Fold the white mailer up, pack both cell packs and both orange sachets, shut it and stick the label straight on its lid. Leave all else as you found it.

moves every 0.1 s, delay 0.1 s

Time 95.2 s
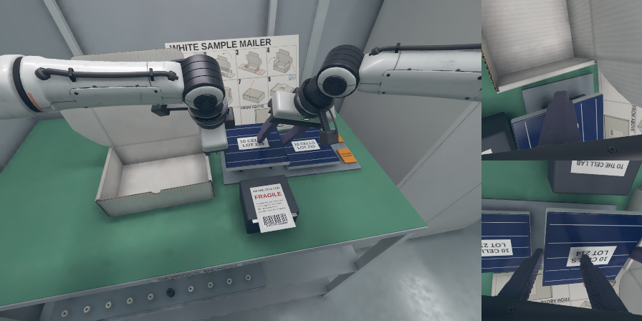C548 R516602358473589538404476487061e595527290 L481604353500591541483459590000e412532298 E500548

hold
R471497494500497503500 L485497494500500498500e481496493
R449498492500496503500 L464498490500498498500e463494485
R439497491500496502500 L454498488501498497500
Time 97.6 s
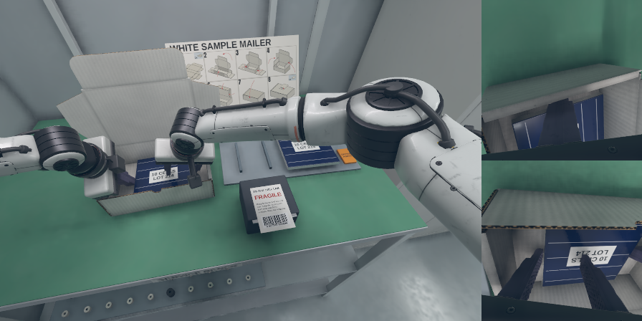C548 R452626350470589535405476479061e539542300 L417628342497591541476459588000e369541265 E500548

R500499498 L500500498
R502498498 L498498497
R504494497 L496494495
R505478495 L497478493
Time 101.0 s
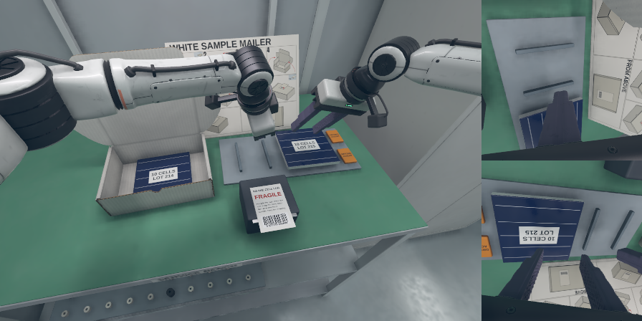C548 R543602369469588537405474484060e606532283 L512605366516589543476461589000e436538302 E500548

R541514514500501500500 L515541507502501497500e515521497
R527529510 L503529504
R512538505500502499500
R504527501 L498501501
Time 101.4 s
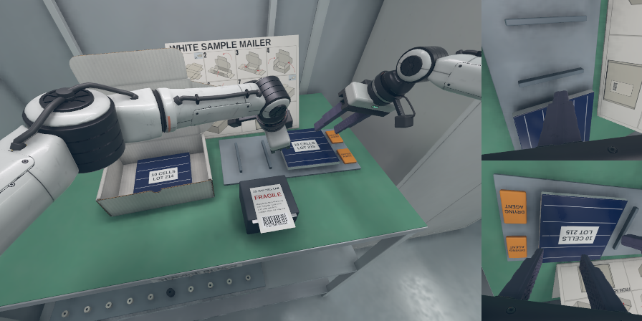C548 R560609375469588537405473484060e608538282 L522618369519588544475461589000e446546301 E500548

hold
R500500500
hold
hold
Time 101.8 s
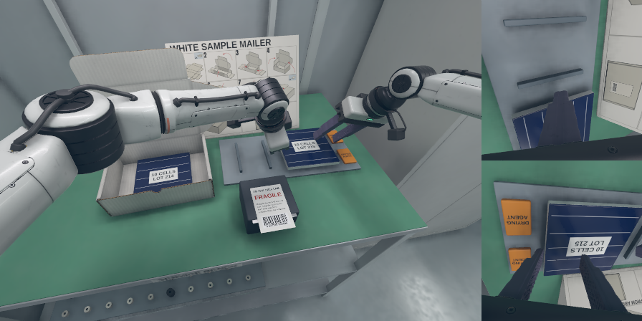C548 R561616376470588537405474486060e608541282 L521618370519588544475461589000e446546301 E500548

hold
R500509500 L500509500
R499516500 L500517501
R499515501 L501515501
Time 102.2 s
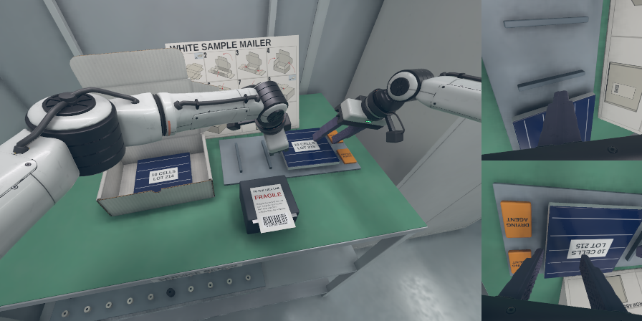C548 R561620375471588537404474486060e607542283 L521622370519588544475461589000e447548301 E500548

R499509501 L502508500
R495504499e498498502 L505503500
R492500498 L508501501
R491499499 L509500501
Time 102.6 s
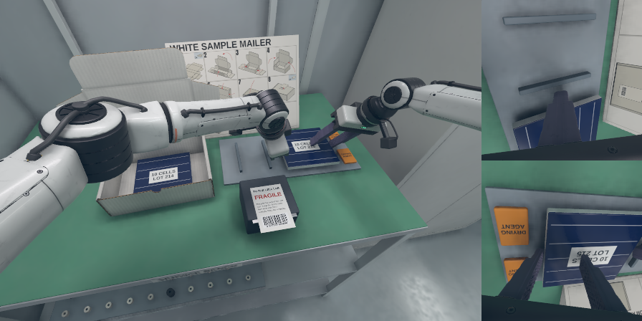C548 R559622375471588537404474486060e606542283 L523624370519588544475461589000e449550300 E500548

R493499499 L507499501
R492495499 L508495499500501499500
R492488498 L508488497
R493476493 L509476491
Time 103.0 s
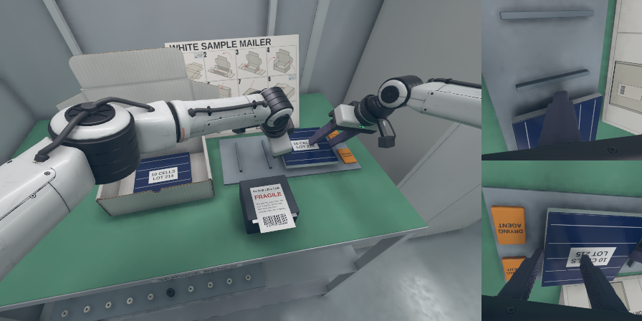C548 R559620375473589537404476487061e606541283 L523622371517588544475460588000e451549300 E500548

R494466485 L510466484
R496459475 L511459474e486473504
R497459470 L512459469
R495474479 L510474478
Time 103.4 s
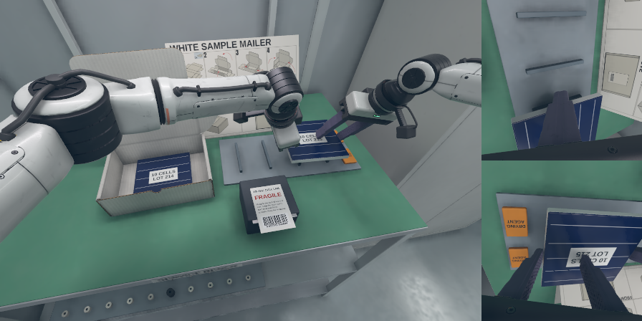C548 R560605366473589538404476487061e614534275 L525607362517588545475460588000e445539301 E500548

R493491492 L508491491
hold
hold
hold
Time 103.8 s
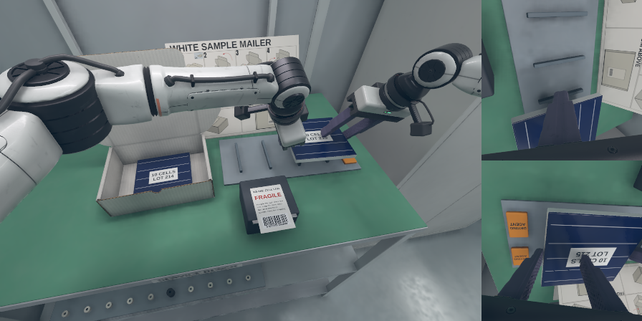C548 R560603364473589537404476487061e615533274 L525605360517588544475460588000e445538301 E500548

hold
hold
R471498497500498503500 L486498495500501499500
R449498494500497503500e486495515 L464498491500500501500
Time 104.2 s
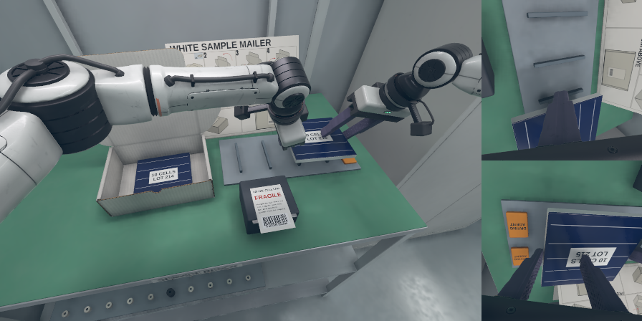C548 R560603364473589537404476487061e615533274 L524605359516588544476460588000e444538301 E500548

R439498493500497502500e481492519 L454498490500499501500
R440497492500497502500 L455498489499499501500
R441498492500497503500 L456498489499500502500e459492495
R441499492500497503500 L456499490499500502500e461493493
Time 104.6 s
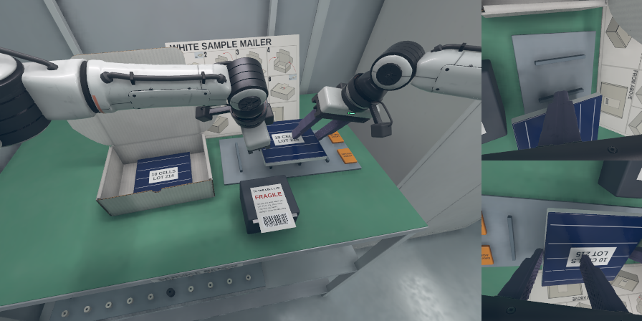C548 R534602361471589536404476483061e605530283 L499604355510589544475459588000e422534301 E500548

R441498492500497503500 L456498490499499501500e460493490
R440498491500497503500 L455498490499499501500
R440498491500497503500 L455498490499499502500
R441498492500497503500e465497518 L456498491499499502500
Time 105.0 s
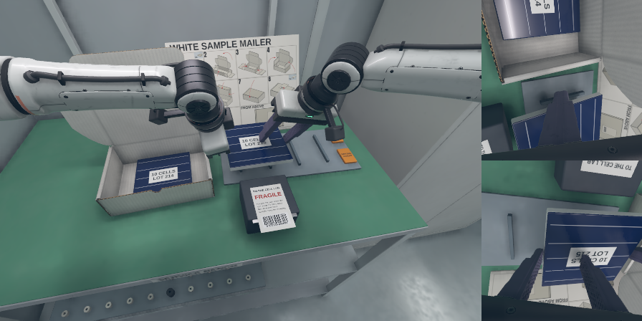C548 R515602358471589536405476481061e596528290 L480604352505590544474459587000e409532297 E500548

R441498492500497503500e464496516 L456499491499500502500
R440497491500497503500 L455499491499500502500
R441497491500497503500 L455498491499499501500
R442498490500497503500 L457498491499499501500
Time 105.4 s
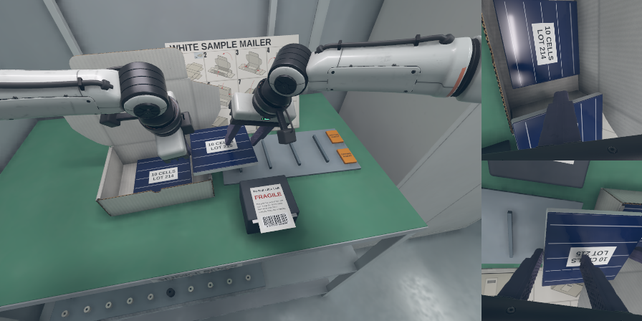C548 R490602356470589535405477478061e576527299 L455604347498591542474459587000e389531287 E500548

R445499490e462502508 L460499491e470498474
R449500490e464501505 L464500492e472498473
R452499489e466502503 L466500492
R452498489e464504502 L466499492
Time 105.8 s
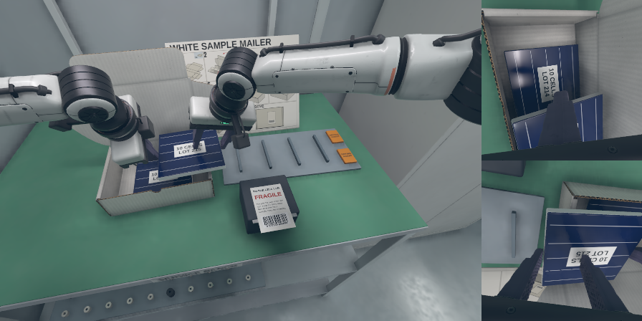C548 R470602352470589534406476477061e559528301 L436604344496591541474459587000e377531275 E500548

R452498489e464504500 L466498492
R454500489e465504498 L468500492
R463507491 L478508495
R474515494 L489516498
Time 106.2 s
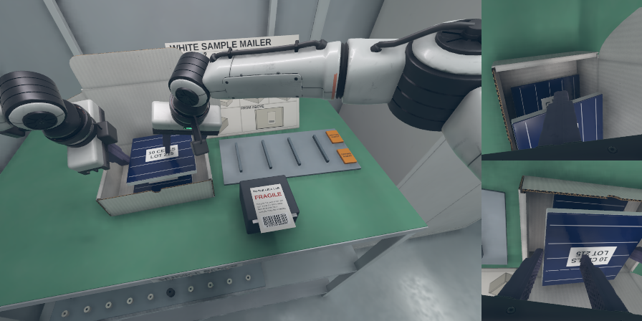C548 R456603350470589534406477477061e547529301 L421605341496591541473459587000e369532265 E500548

R484524497 L498525500
R489529498 L504530502
R491529499 L506529503
R492525500 L506524503
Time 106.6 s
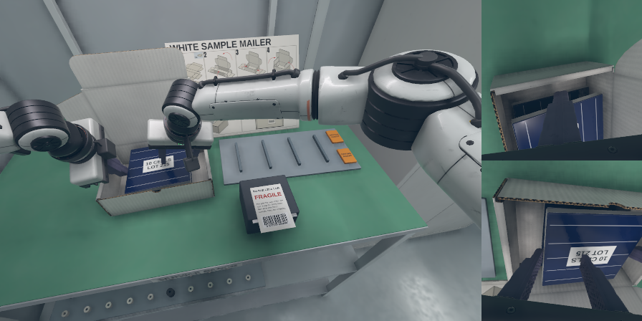C548 R452616350469589535406476477061e541537301 L417618341496591541473459587000e368537263 E500548

R492519500 L506518504
R492512501e495509499 L506513505
R492507500e497504499 L507507504e503501503
R493502499 L506502502
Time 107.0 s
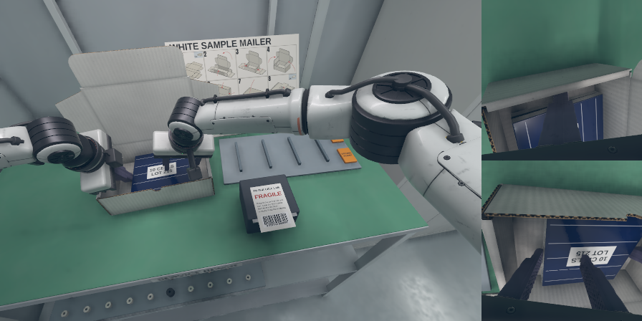C548 R452622351469589534406476477061e539541300 L417624342496591541474459587000e369539265 E500548

R496499498 L503500500
R500499498 L500500498
R502497498 L498498497
R504493499 L497493496
